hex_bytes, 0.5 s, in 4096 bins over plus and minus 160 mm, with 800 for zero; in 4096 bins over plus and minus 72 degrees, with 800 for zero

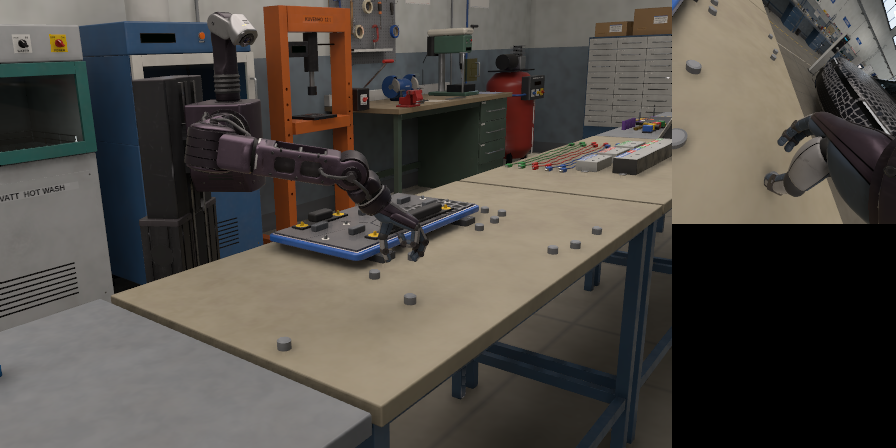R 114 384 1168, 0 100 1, 99 0 16, 39, tips 13 13 104, 20 65 105, 5 65 105, -9 34 55, -18 33 50. Base. Camera 468, -1 26 97, 100 3 0

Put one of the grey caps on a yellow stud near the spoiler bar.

68685988B8007FD8DF849800800800800800800800800800800800800800800800800800800
